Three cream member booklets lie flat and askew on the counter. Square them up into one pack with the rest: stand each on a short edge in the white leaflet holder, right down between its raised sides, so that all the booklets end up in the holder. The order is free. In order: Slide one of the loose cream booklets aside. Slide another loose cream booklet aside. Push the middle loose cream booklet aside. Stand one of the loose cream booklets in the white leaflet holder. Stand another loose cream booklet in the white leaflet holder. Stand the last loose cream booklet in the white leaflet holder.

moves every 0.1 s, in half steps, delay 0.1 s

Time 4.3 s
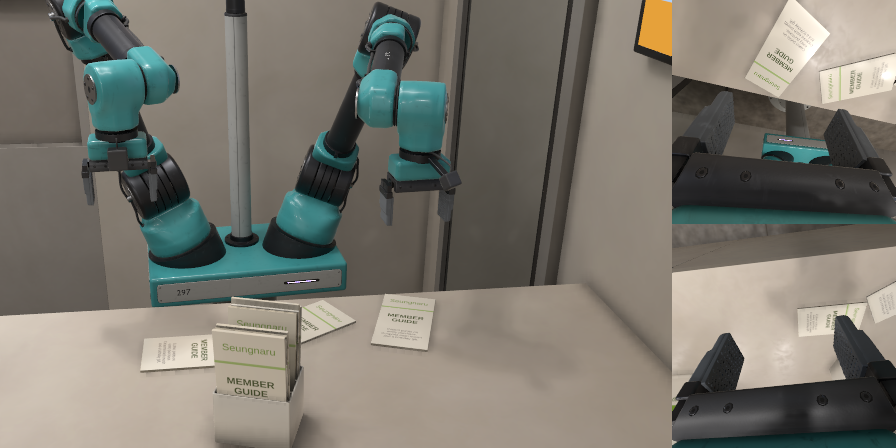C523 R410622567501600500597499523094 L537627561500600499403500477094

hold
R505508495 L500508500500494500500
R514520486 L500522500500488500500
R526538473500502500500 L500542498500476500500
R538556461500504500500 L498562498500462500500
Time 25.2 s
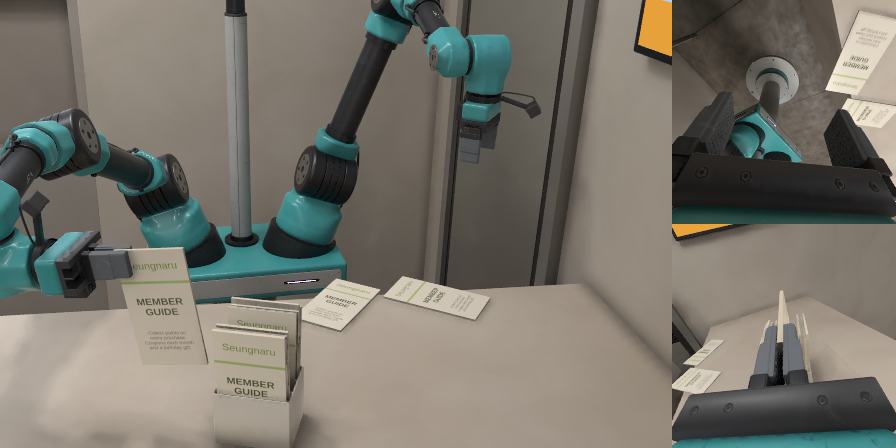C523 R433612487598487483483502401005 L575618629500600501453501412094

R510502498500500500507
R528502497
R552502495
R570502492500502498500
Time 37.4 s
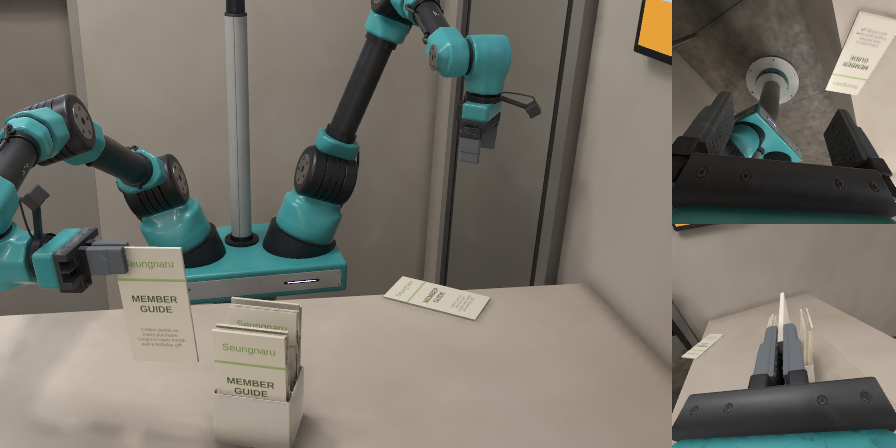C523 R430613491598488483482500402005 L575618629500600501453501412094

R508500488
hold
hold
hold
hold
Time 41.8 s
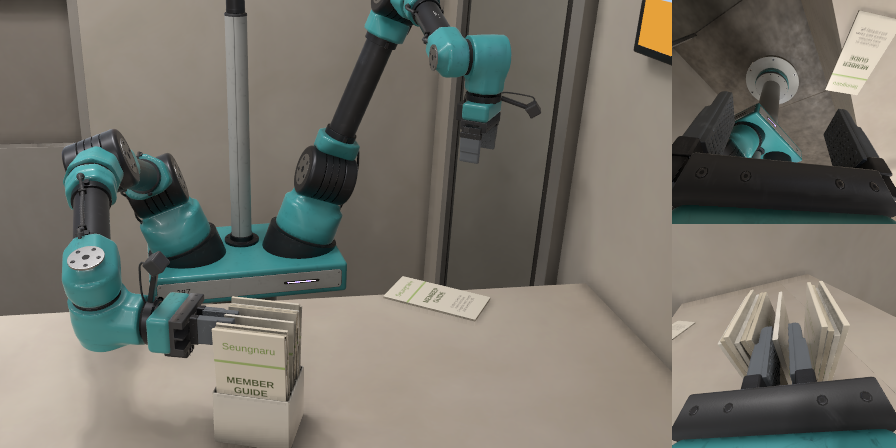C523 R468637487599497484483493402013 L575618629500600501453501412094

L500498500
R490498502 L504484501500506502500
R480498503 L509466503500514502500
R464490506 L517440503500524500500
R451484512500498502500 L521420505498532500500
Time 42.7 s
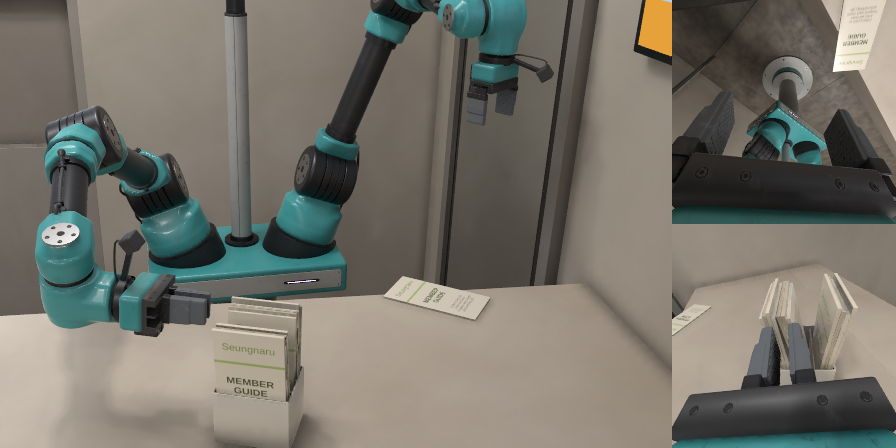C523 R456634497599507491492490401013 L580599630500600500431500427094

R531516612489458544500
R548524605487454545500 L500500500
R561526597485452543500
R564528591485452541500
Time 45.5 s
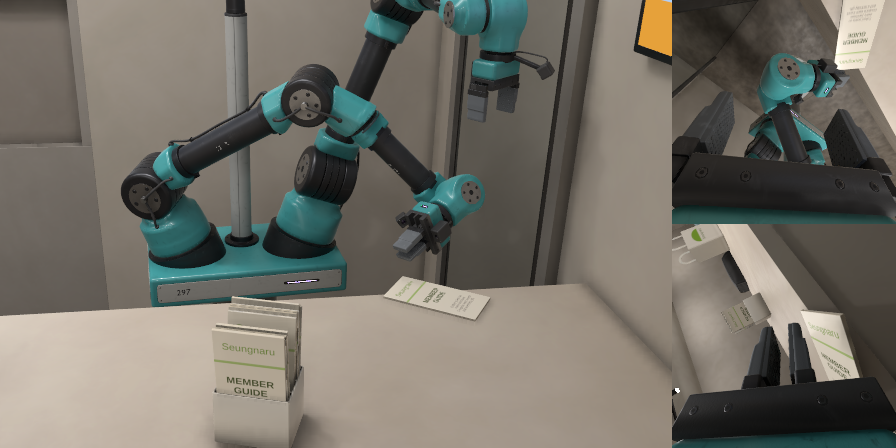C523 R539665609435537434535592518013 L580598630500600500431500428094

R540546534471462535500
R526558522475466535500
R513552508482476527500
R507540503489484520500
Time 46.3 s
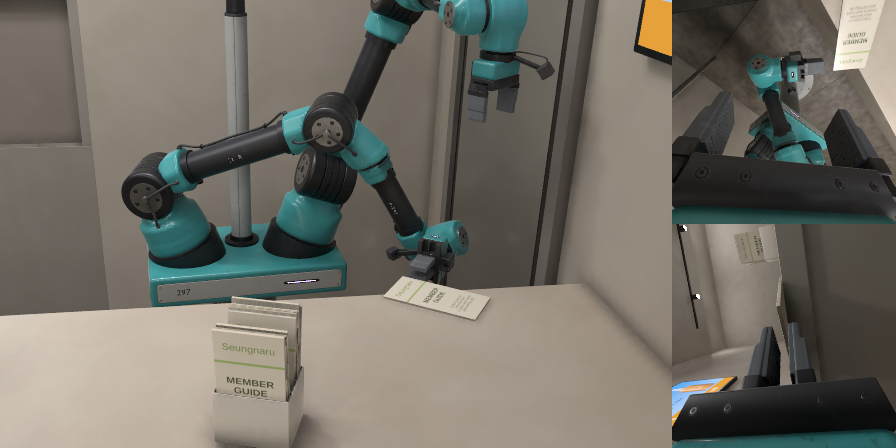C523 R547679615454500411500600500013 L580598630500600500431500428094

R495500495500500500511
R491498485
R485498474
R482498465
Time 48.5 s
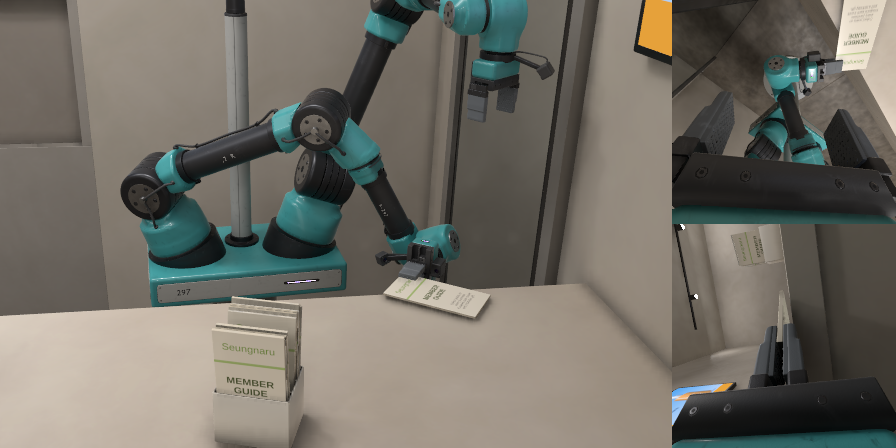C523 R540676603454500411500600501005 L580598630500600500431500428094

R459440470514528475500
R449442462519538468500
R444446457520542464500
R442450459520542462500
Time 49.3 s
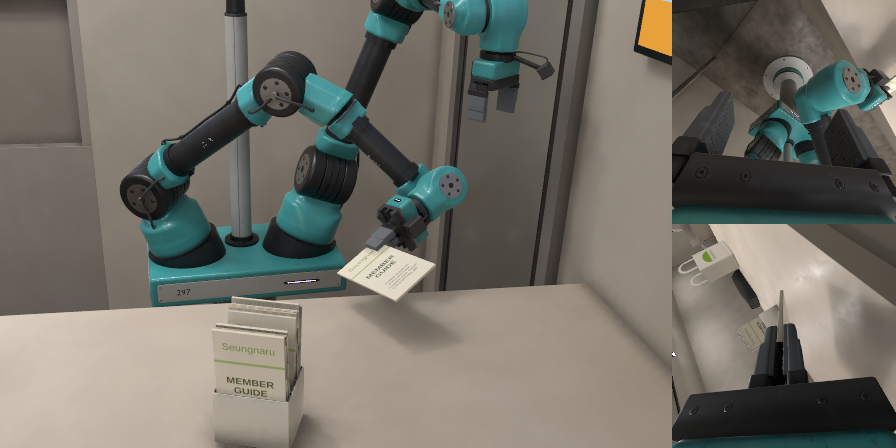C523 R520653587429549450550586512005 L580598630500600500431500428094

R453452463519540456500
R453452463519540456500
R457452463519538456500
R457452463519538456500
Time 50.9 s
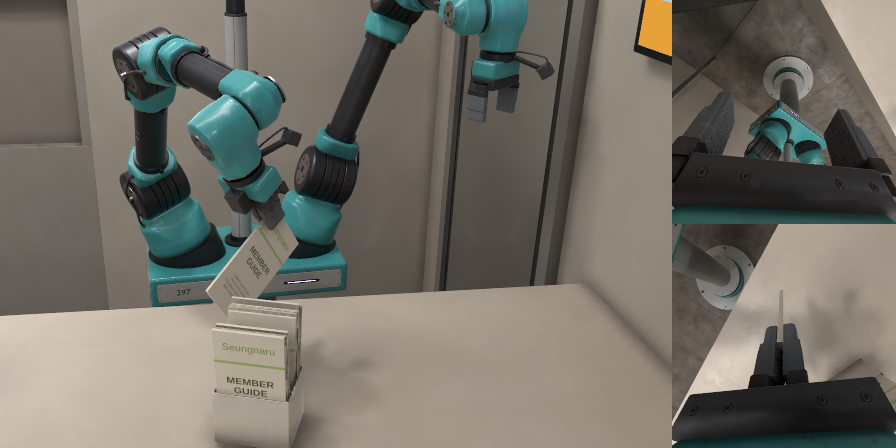C523 R475622547541584535574491433005 L580598630500600500431500428094

R433482428521542458500
R431482428521542458500
R431482426522542460500
R429482425519540458500
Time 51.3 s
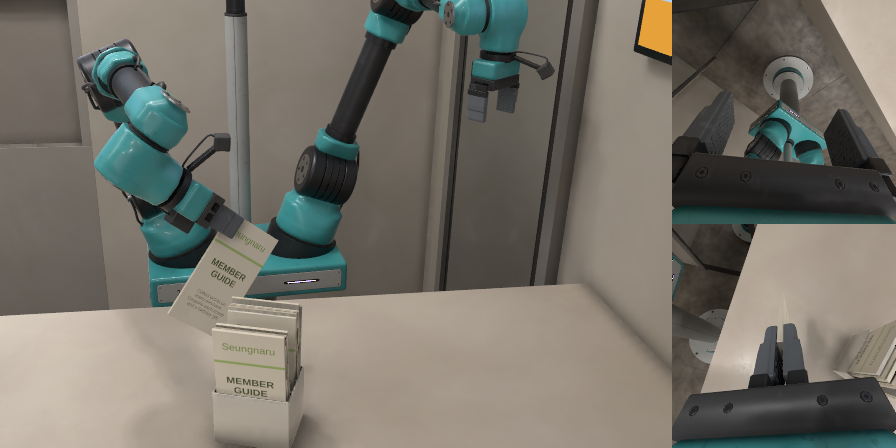C523 R461618531575560529545486412005 L580598630500600500431500428094

R426484423519540456500
R424482420519540456500
R427482415519538454500
R434484412516536453500
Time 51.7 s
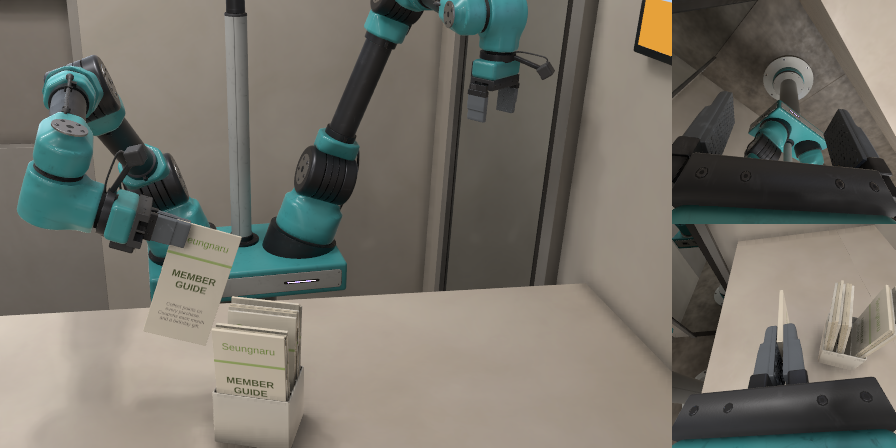C523 R444614514595529510513491401005 L580598630500600500431500428094

R448488409513532455500
R462490409509528458500
R480494430505520469500
R490498453503514479500
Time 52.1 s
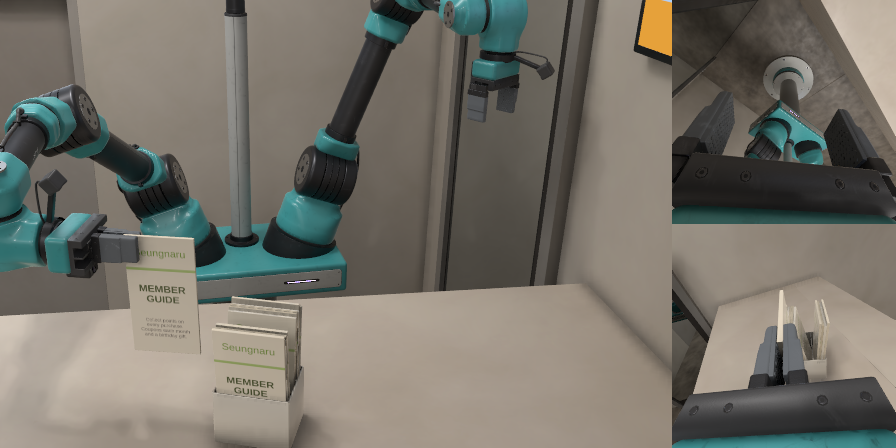C523 R433611495599496488488501401005 L580598630500600500431500428094

R498498478
hold
hold
hold
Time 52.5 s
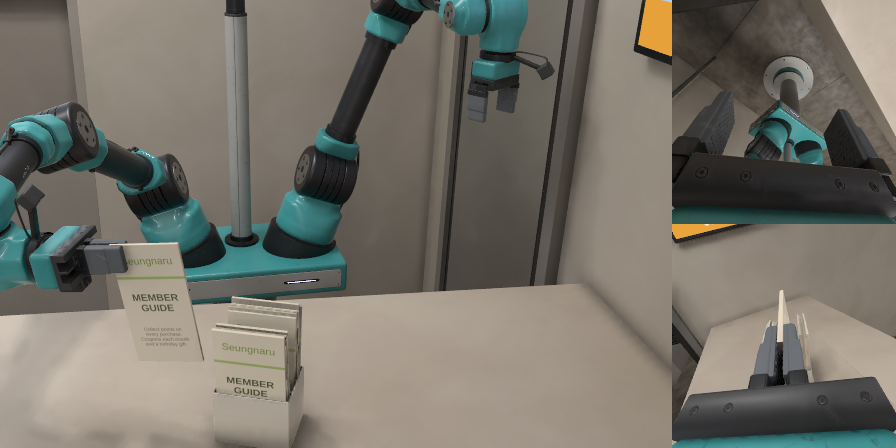C523 R431610488598487482482503402005 L580598630500600500431500428094

R500500500
hold
R510500498500500498507
R528500497
R550500494
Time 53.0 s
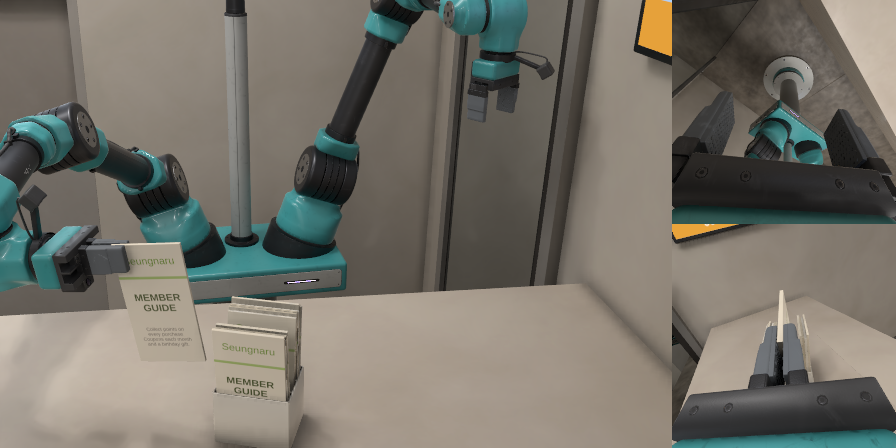C523 R432610488597487482482503402005 L580598630500600500431500428094

R569500490498500500500
R581500488
R583500490
R578500491
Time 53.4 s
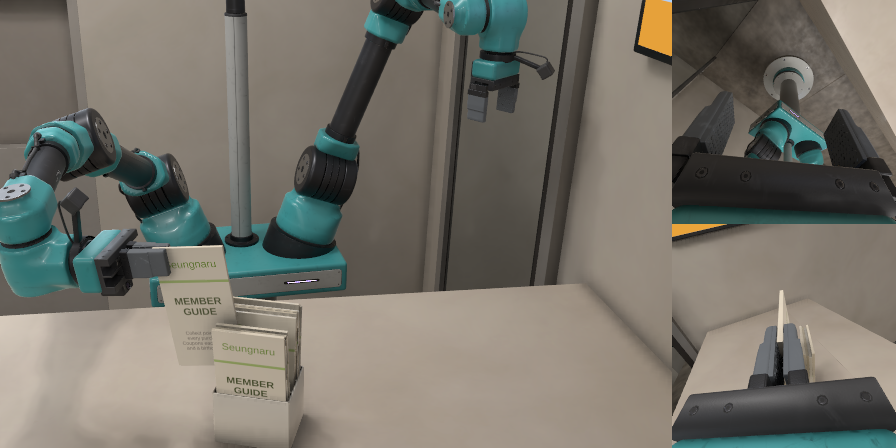C523 R448610486598487482482502402005 L580598630500600500431500428094

R572502492498500498500
R556504493
R534508498
R514512502502502500500
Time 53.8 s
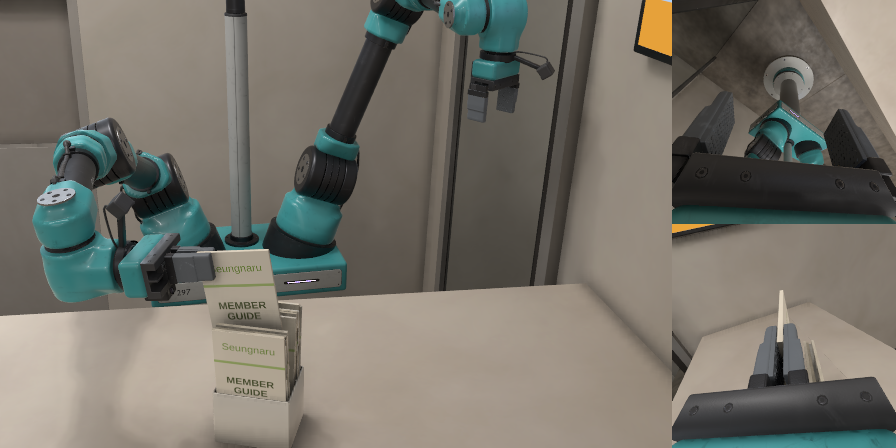C523 R462611485597486482483502402005 L580598630500600500431500428094

R502516502
R496516503
R494520501
R496522501
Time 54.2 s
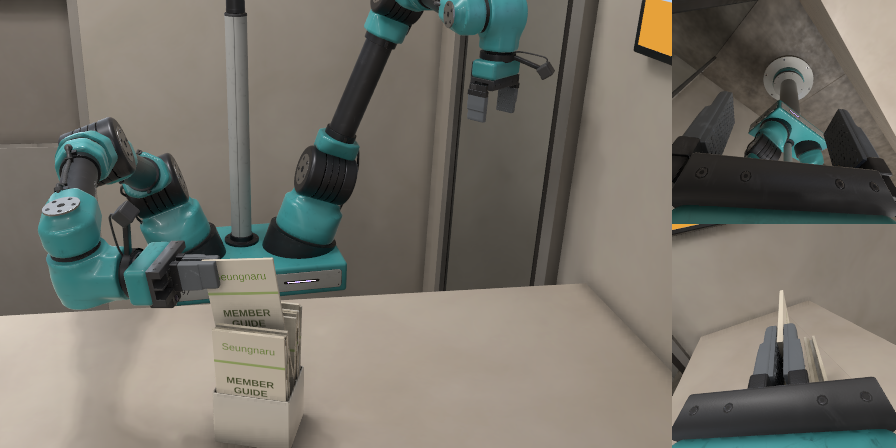C523 R462615485597486481482502402005 L580598630500600500431500428094

R496524501500498502500
R502528502501498506500
R512534498500500510500
R518538497500500512500
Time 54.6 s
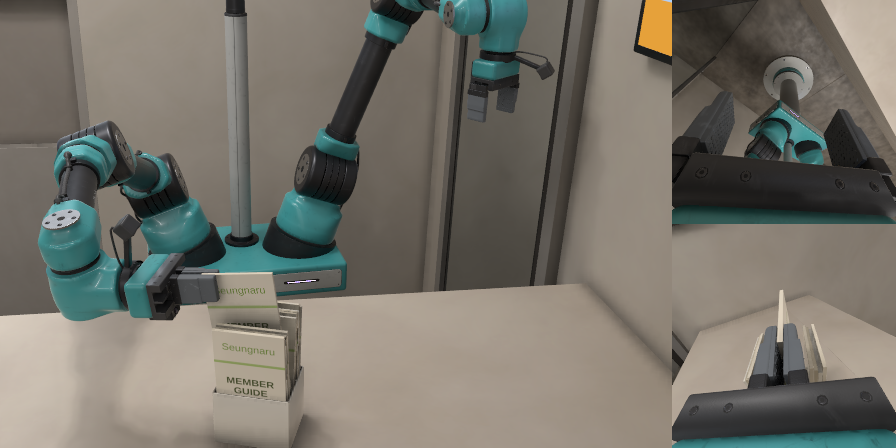C523 R463620485598489482482502402005 L580598630500600500431500428094

R518536499500500512500
R514536500500500510500
R510534500499500506500
R508532501501500504500
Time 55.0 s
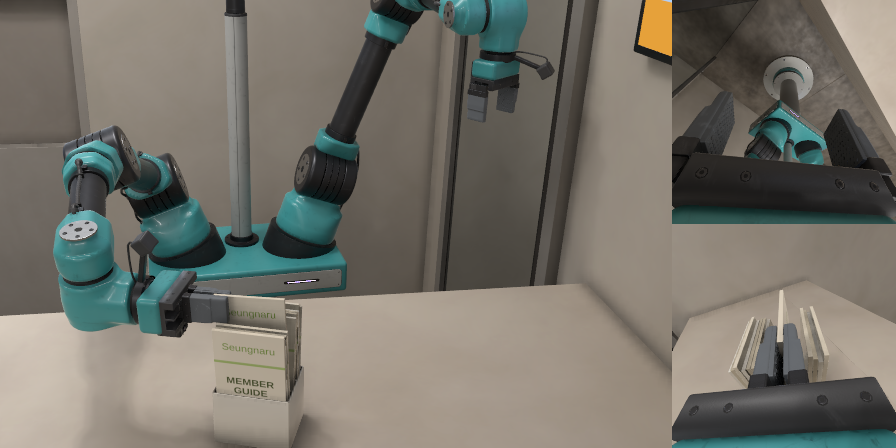C523 R466628484598497482482500402005 L580598630500600500431500428094

R506530501499500504500
R504524501
R502518502
R502512502
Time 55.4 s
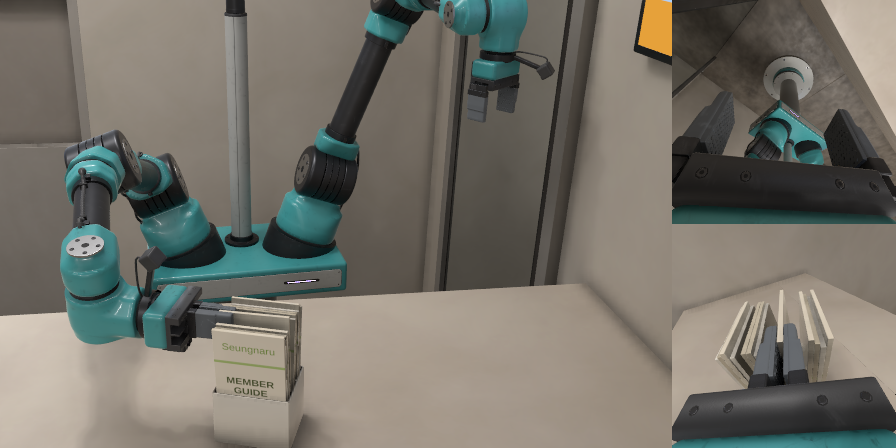C523 R467634485598499482482499402005 L580598630500600500431500428094

hold
R500502500
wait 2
R500502500500500500510
R500502500500500500505
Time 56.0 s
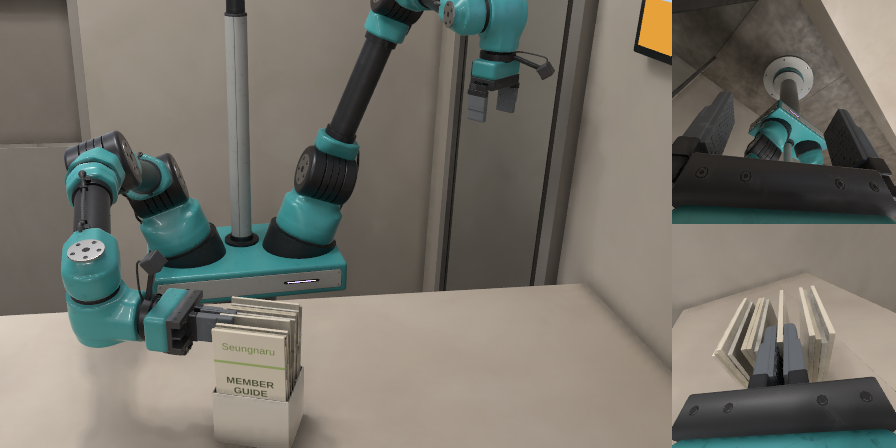C523 R467635485598499482482499402006 L580598630500600500431500428094

hold
hold
hold
hold
R496498501
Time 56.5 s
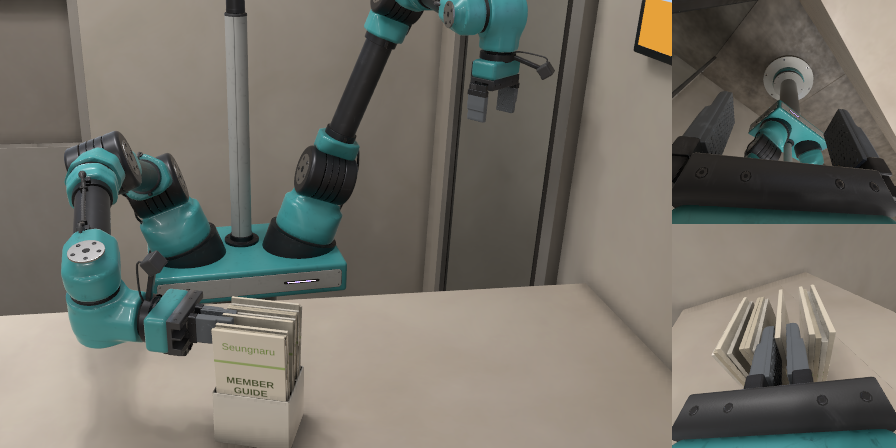C523 R467635485598499482482499402010 L580598630500600500431500428094

R488494502
R476490504
R464486506
R457482507
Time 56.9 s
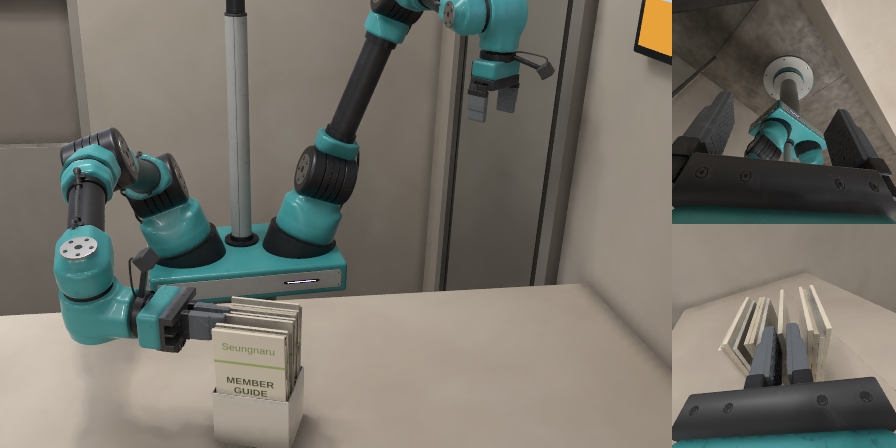C523 R464634485598499482482499402010 L580598630500600500431500428094

R457482509
R461484507
R470490505
R484494503
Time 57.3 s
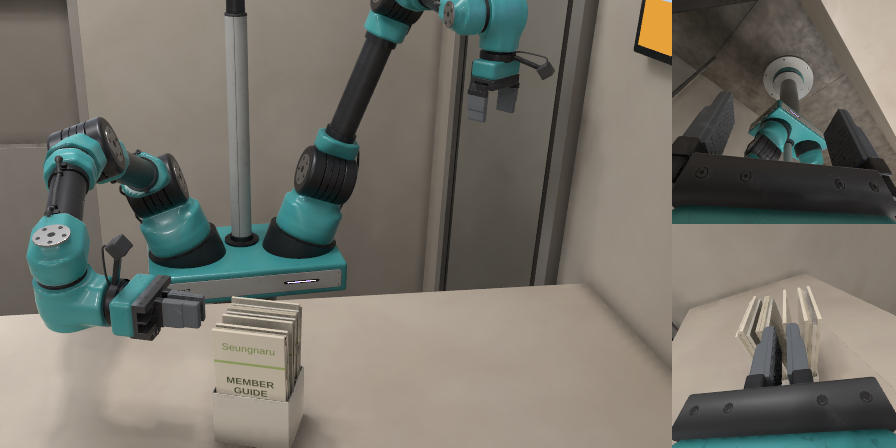C523 R455631487598499482482499402010 L580598630500600500431500428094

hold
R500500500
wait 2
R489498508500500500540
R477494518500500500540
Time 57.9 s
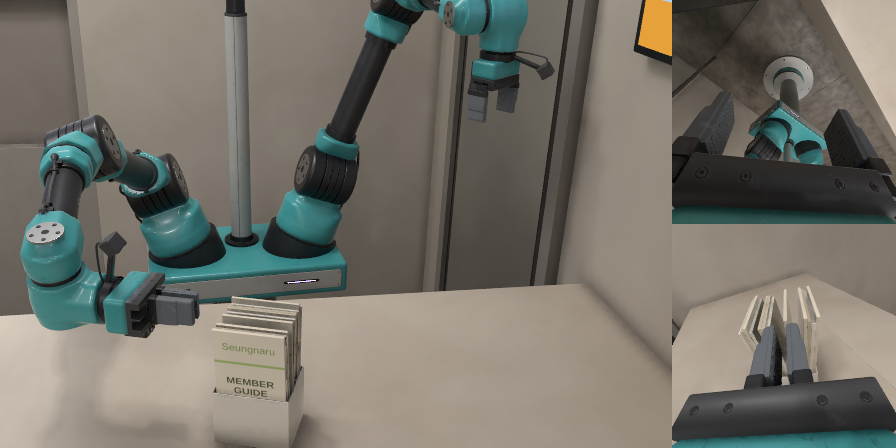C523 R454630487598499482482499402010 L580598630500600500431500428094

R461488533500500500540
R448486543500500500535
R441484548
R445484546
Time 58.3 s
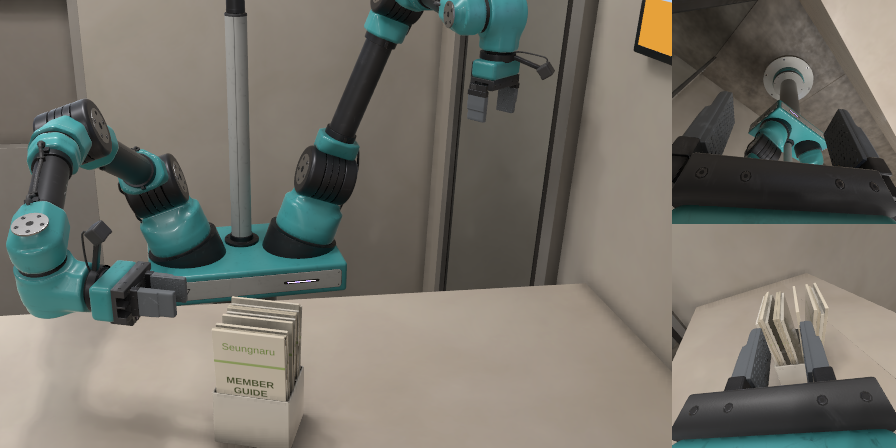C523 R446628494598499481481499402038 L580598630500600500431500428094

R455486536
R471492523
R488496512
R494500503
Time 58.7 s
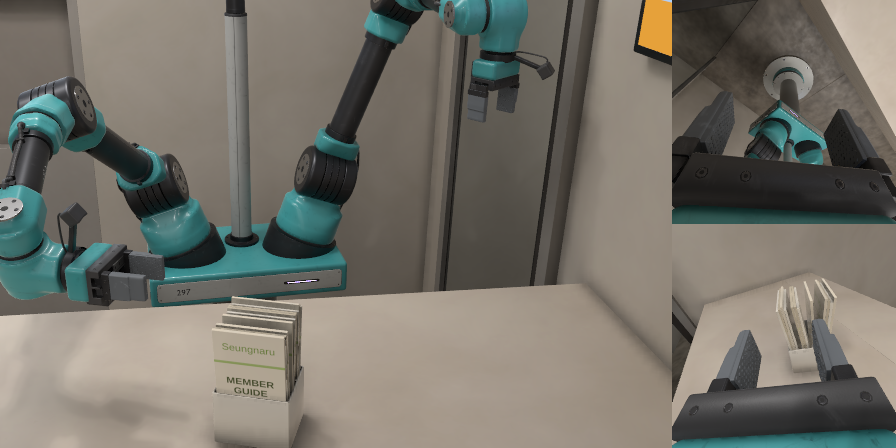C523 R436625502598499481481499402055 L580598630500600500431500428094

hold
hold
hold
hold
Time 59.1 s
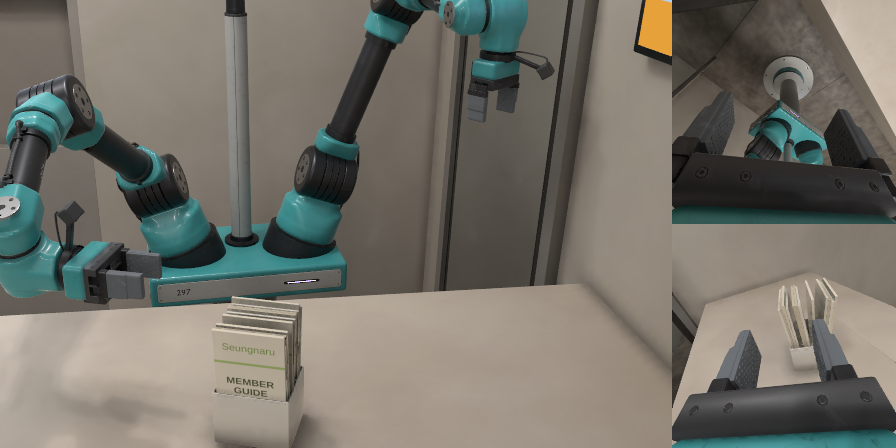C523 R436625502598499482482499402055 L580598630500600500431500428094

hold
hold
hold
hold
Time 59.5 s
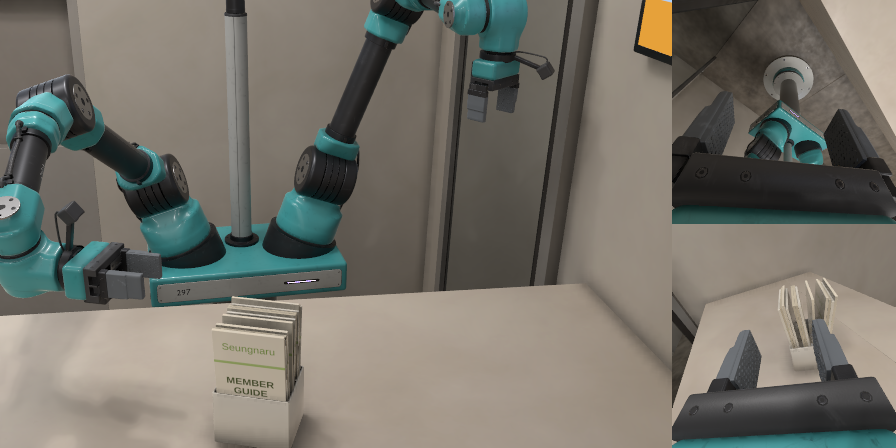C523 R436625502598499482482499402055 L580598630500600500431500428094

hold
hold
hold
hold
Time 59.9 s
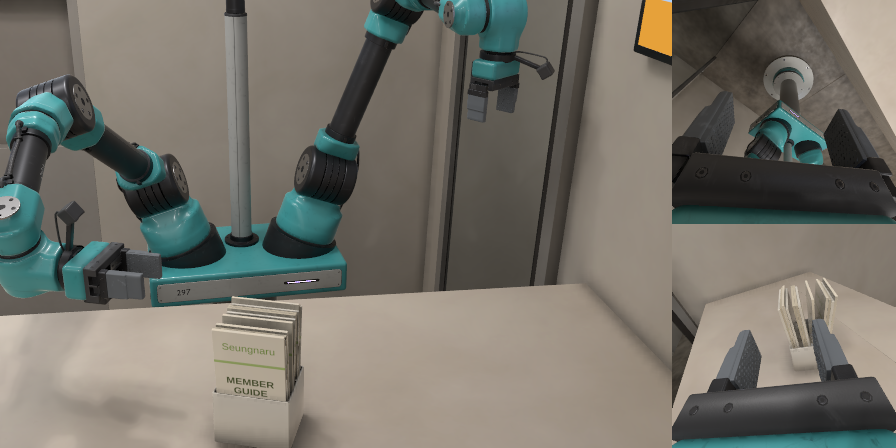C523 R436625502598499482482499402055 L580598630500600500431500428094

done
